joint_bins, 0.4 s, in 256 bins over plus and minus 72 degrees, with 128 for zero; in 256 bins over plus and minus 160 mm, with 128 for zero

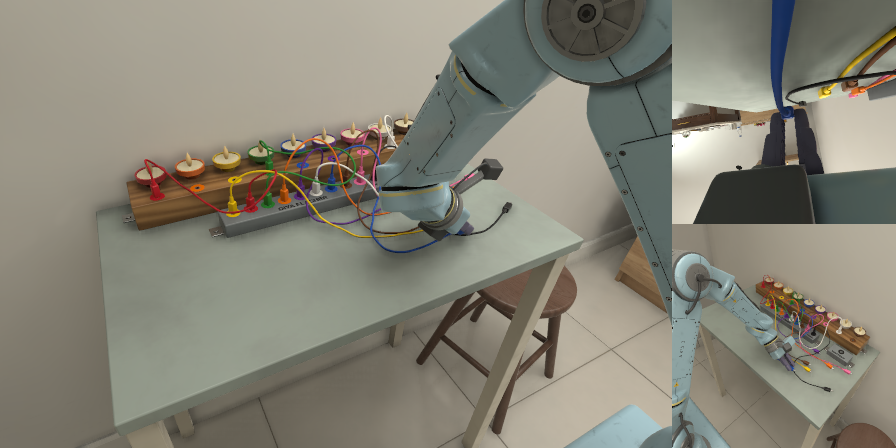R joints -32 32 -24 121 -67 56 -56, 489 -39 827, 8 -74 -66, 100 10 2, 11. Torso joints 373. Base. Camera 91 419 1244, 71 -38 -60, -45 -89 2

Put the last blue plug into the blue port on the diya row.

139 114 135 110 156 136 116 0 128 128 128 128
